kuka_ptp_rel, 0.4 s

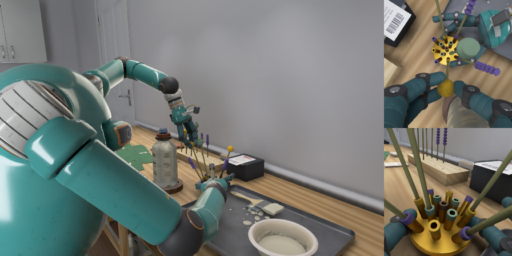R joints 58 16 -63 75 112 -11 13, 479 216 33, 26 94 -22, 96 -23 14, 85, tips 0 -50 148, 12 76 146, -12 29 147. L joints 101 97 -89 135 -95 59 -64, 405 261 176, 30 -15 -94, -60 -79 -7, 9, tips 0 14 144, 12 -11 146, -12 -14 146. Torso joints 457. Base. Camera 211 -711 447, 20 96 -21, 98 -21 -3

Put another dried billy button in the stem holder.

R: PTP_REL {A1 0.05, A2 0.03, A3 -0.04, A4 0.03, A5 -0.01, A6 0.04, A7 0.06}
R: GRIP(69.6)
L: PTP_REL {A1 -1.13, A2 -1.08, A3 -0.38, A4 -0.52, A5 -1.65, A6 -0.83, A7 0.79}
L: GRIP(0.0)
